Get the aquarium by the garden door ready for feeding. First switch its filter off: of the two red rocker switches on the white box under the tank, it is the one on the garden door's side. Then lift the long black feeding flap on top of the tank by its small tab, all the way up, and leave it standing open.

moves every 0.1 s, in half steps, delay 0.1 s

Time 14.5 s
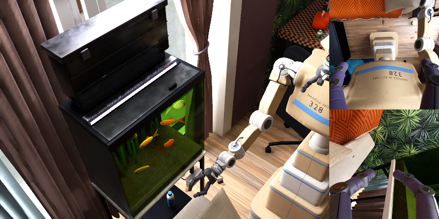C544 R504851461423530443457410510032t500476646i500524647e598809535 L632720478500600500428500570126t500575646i500426647e691693470

R521560581601494517500e504516524
R531548578588494510500e505516521
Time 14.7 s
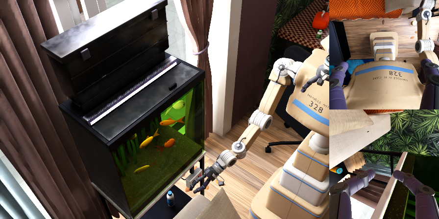C544 R505860470422544457465411472032t500476646i500524647e599812538 L632720478500600500428500570126t500575646i500426647e691693470

R537536572576494506500e505514520
R540528562563494504500e504510518
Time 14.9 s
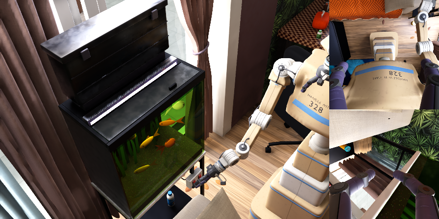C544 R509865479421554470469423444032t500476646i500524647e600814542 L632720478500600500428500570126t500575646i500426647e691693470

R538522550549496502500e504506511
R535516541539498502500e503504508
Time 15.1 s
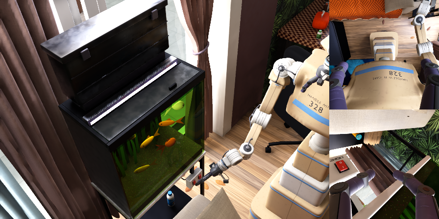C544 R513868485421558480471436428032t500476646i500524647e601816545 L632720478500600500428500570126t500575646i500426647e691693470

R526510527525498500500
R516504516515500499500
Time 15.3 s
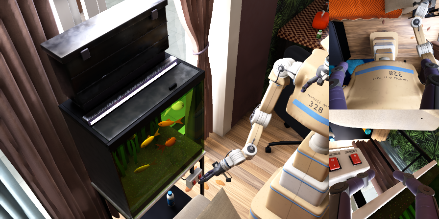C544 R517870489421560487472446421032t500476646i500524647e601817546 L632720478500600500428500570126t500575646i500426647e691693470

hold
hold
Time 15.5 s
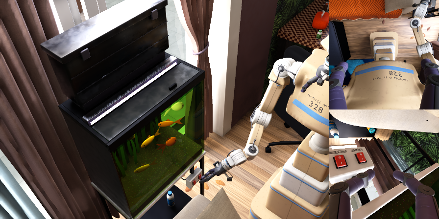C544 R518871491421561489472450418032t500476646i500524647e602818547 L632720478500600500428500570126t500575646i500426647e690693470

R502496499500500500500
hold
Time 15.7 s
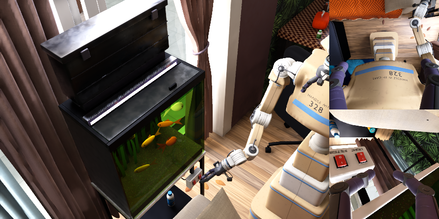C544 R518871491421561489472450418032t500476646i500524647e602818547 L632720478500600500428500570126t500575646i500426647e690693470

hold
hold
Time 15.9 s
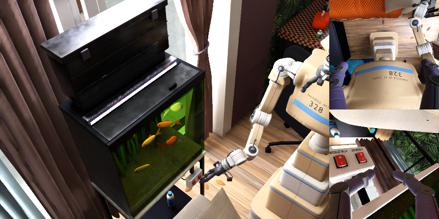C544 R518871491421561489472450418032t500476646i500524647e602818547 L632720478500600500428500570126t500575646i500426647e690693470

R504494501
R506492500
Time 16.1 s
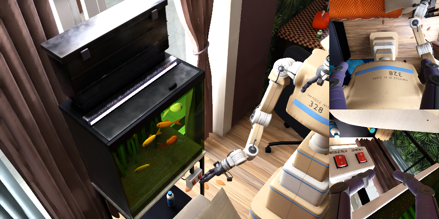C544 R518871491421561489472450418032t500476646i500524647e602817547 L632720478500600500428500570126t500575646i500426647e691693470

hold
hold
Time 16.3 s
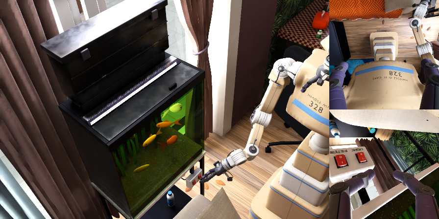C544 R518871491421561489472450418032t500476646i500524647e602818547 L632720478500600500428500570126t500575646i500426647e691693470

R510514509504498501500
R515536518511496501500
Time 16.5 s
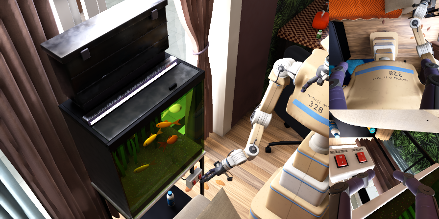C544 R518871491421561489472450418032t500476646i500524647e602818547 L632720478500600500428500570126t500575646i500426647e691693470

R517558526515494499500
R517566530516494499500
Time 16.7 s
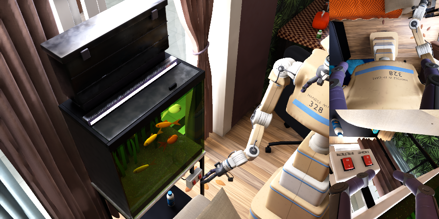C544 R520876493422561491474454415032t500476646i500524647e603818547 L632720478500600500428500570126t500575646i500426647e691693470

R506562532515494499500
R493546528511494501500
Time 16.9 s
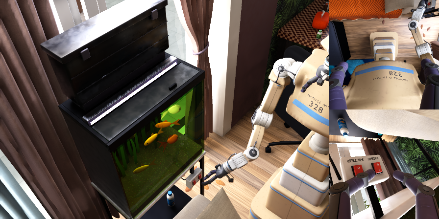C544 R521885497422562493476460412032t500476646i500524647e603818546 L632720478500600500428500570126t500575646i500426647e691693470

R485530524
R484516520504500499500
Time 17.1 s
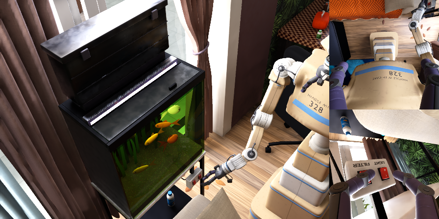C544 R520890500422562494478463410032t500476646i500524647e602817544 L632720478500600500428500570126t500575646i500426647e690693470

R484504516
R488500515
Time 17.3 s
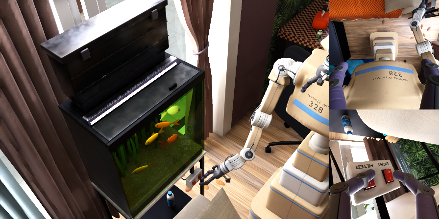C544 R518891502422562494477464410031t500476646i500524647e601815543 L632720478500600500428500570126t500575646i500426647e690693470

hold
Rt500497501
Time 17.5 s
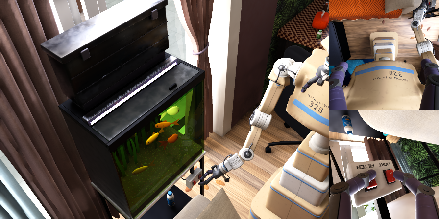C544 R517892502422563494477464410029t500479645i500524647e600815542 L632720478500600500428500570126t500575646i500426647e691693470

hold
Rt500495502
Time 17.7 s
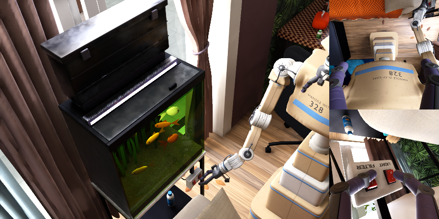C544 R517892502423563494477464410029t500479645i500524647e600815542 L632720478500600500428500570126t500575646i500426647e691693470

R497492505
R510486492t500494502
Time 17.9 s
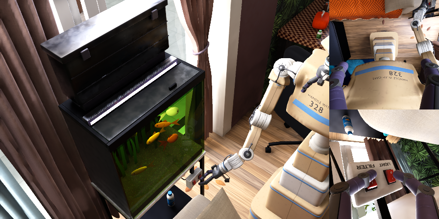C544 R517892502423563494477464410029t500478645i500524647e600815542 L632720478500600500428500570126t500575646i500426647e690693470

R524474477502500499500t500494502
R527448461502502493500t500497501
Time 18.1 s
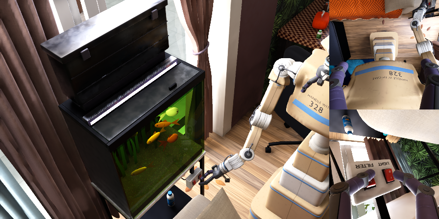C544 R519890500423563495477464410034t500473647i500524647e601816543 L632720478500600500428500570126t500575646i500426647e690694470

R516422452502504487500t500501500
R500406456503504484500t500503499
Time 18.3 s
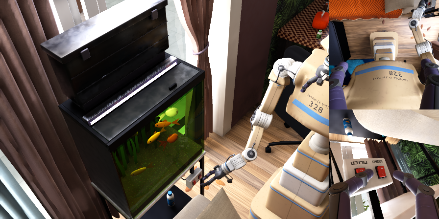C544 R520885496425566496474465410035t500473647i500524647e602816543 L632720479500600500428500570126t500575646i500426647e690694470

R486398465504502488500
R480394473506500492500
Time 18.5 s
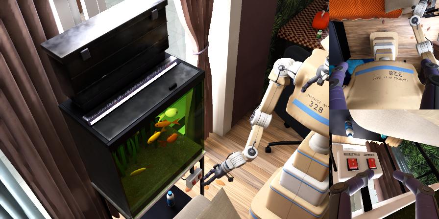C544 R520875492429570497472468410033t500475647i500524647e600815543 L632720478500600500428500570126t500575646i500426647e691693470

R478390478504498494500
R480390484503496497500
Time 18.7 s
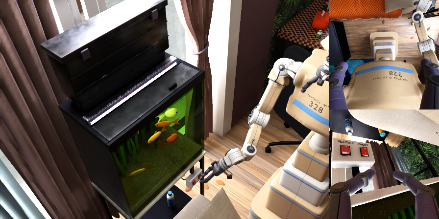C544 R517864489431572498471470409032t500475646i500524647e597813541 L632720478500600500428500570126t500575646i500426647e690693470

R483390487504494501500
R486390490504492505500
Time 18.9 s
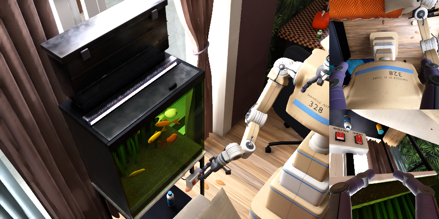C544 R515852487432573497473471408032t500475646i500524647e593810541 L632720478500600500428500570126t500575646i500426647e691693470

R487388492504490507500
R487390494504490507500
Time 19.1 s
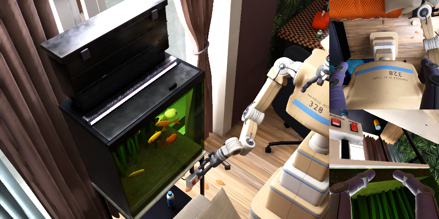C544 R513841486430571496477472407032t500475646i500524647e589807541 L632720478500600500428500570126t500575646i500426647e691693470

R488388496504490507500
R491388499503490509500
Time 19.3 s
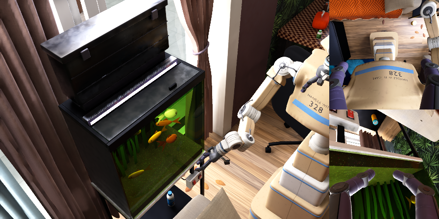C544 R512829485429570494482473406032t500475646i500524647e583803542 L632720478500600500428500570126t500575646i500426647e691693470

R494388500504490511500
R494388500504488513500
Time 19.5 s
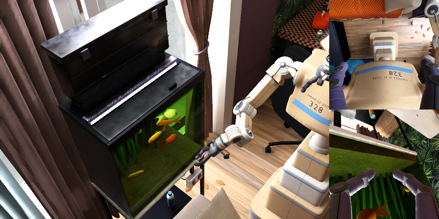C544 R510817485426567492487474404032t500475646i500524647e578798543 L632720478500600500428500570126t500575646i500426647e691693470

R494390502504488513500
R497388503504486513500
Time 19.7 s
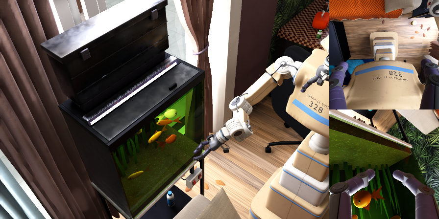C544 R509806485423563489492475404032t500475646i500524647e572792545 L632720478500600500428500570126t500575646i500426647e691693470

R499390503504486513500
R501388504504486513500
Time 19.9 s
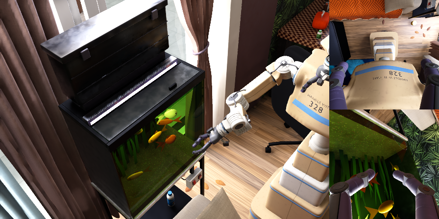C544 R508791485420559486500476403032t500475646i500524647e567783547 L632720478500600500428500570126t500575646i500426647e691693470

R501390504505488515500
R502390506507488515500
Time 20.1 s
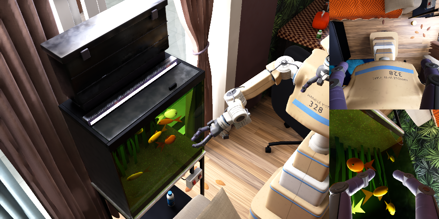C544 R508782485419556483505478403032t500475646i500524647e565781548 L632720478500600500428500570126t500575646i500426647e691693470

R502392506507488515500
R503390508508488516500
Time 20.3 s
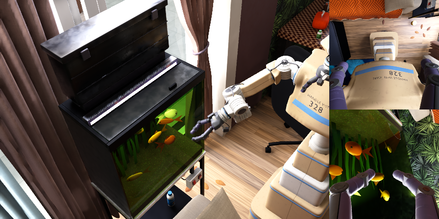C544 R508770486417552481510481402032t500475646i500524647e563776549 L632720478500600500428500570126t500575646i500426647e691693469

R504392507510488516500
R506392506511490515500
